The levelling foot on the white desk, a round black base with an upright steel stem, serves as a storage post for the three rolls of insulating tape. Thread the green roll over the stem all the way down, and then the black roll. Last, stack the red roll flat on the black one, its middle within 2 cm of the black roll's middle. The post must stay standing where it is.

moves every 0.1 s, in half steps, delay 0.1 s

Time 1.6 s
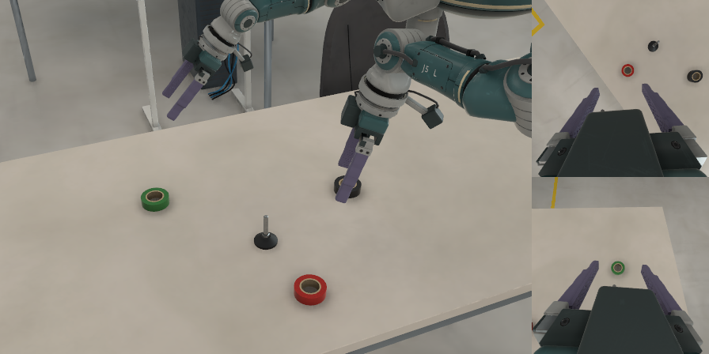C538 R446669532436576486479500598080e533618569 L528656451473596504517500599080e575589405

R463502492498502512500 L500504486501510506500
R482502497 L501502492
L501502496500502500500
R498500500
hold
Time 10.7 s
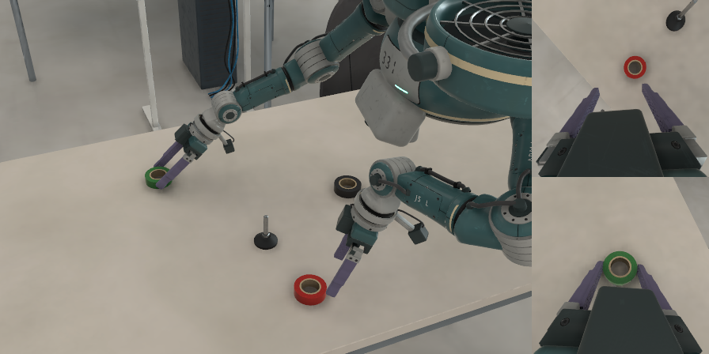C538 R435728550431571486480500598060e526662568 L528704449470595507524500597080e580635402

R500496500500500500490
R502474498500498500490
R505450495500494500500
R523432479500484500500
R545432458500476500500
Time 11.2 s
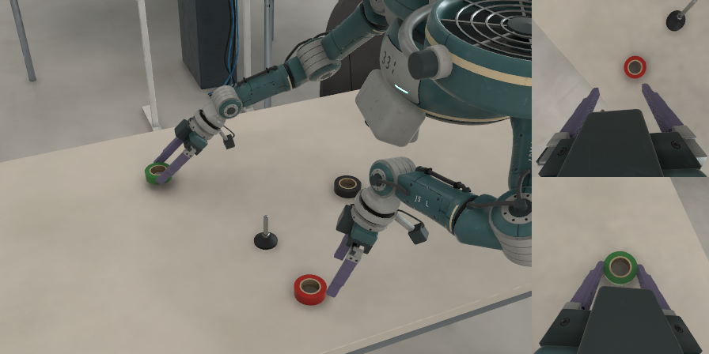C538 R436721549431571484477500597060e529661574 L528704449470595507524500597080e580635402

R566446439500468500500
R577462429500464500500
R580474425498462500500
R580480427498462500500e519480535
R577484429498462500500
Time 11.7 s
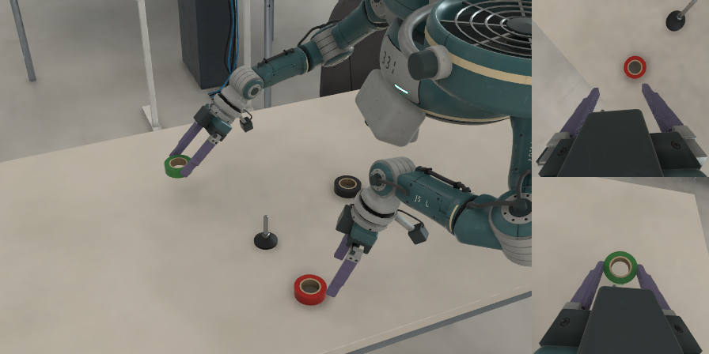C538 R454710534438571466451499587060e537658585 L528704449470595507524500597080e580635402

R577486429498462500500
R577486429500460498500
R577484429500460498500
R579486429500462500500
R582490425498462500500
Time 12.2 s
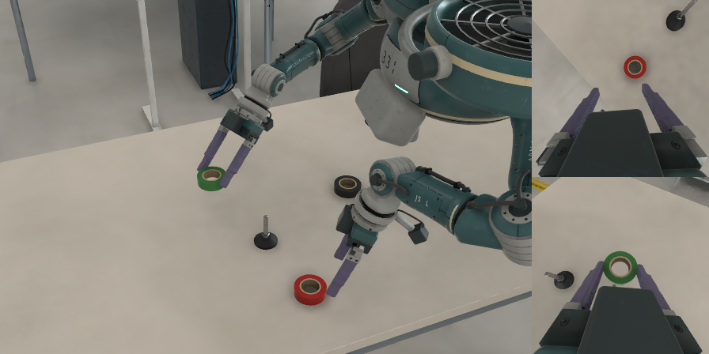C538 R473705517453571448426499567060e538655589 L528704449470595507524500597080e580635402

R584496424498464500500
R582500425498466500500
R572504436500472498500
R556508450500480500500
R535508467500488500500
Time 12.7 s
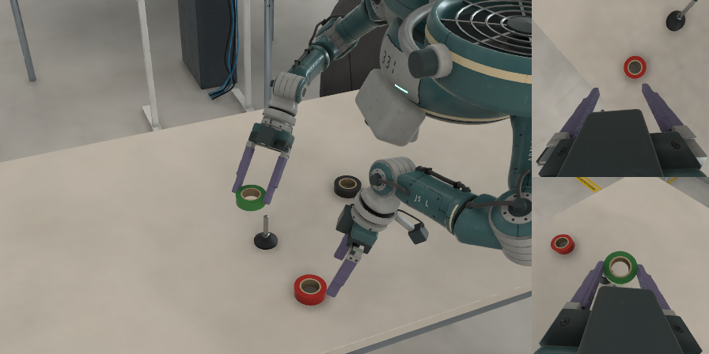C538 R492705501468571437411500545060e539657587 L528704449470595507524500597080e580635402

R521506481
R509502491500496500500
hold
hold
R502516502
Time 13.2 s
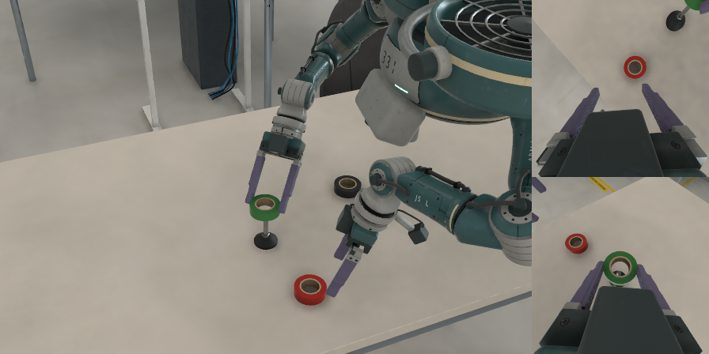C538 R498706496472571435408500539060e539660585 L528704449470595507524500597080e580635402

R503534505
R503550505
R502556502
R502558500
R502552500
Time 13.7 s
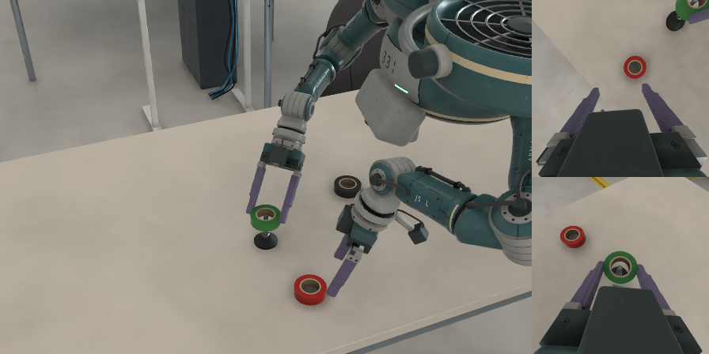C538 R498717497472571435408500539060e542662583 L528704449470595507523500597080e580635402

R500542502
R498530502
R500518500
R500510500
R500504500
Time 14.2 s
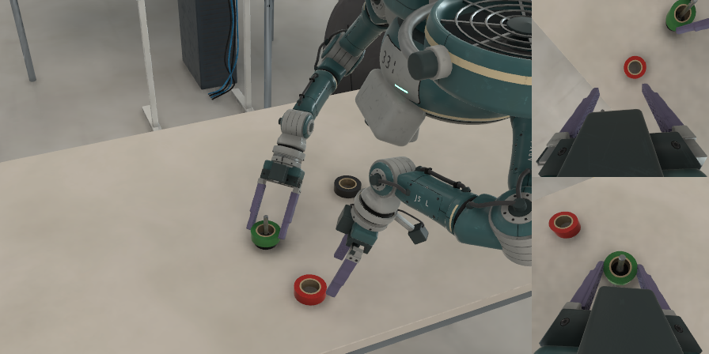C538 R498725497472571435408500539060e542664581 L528704449470595507524500597080e580635402

hold
hold
R500500500
hold
hold
hold
R500500500500500500521
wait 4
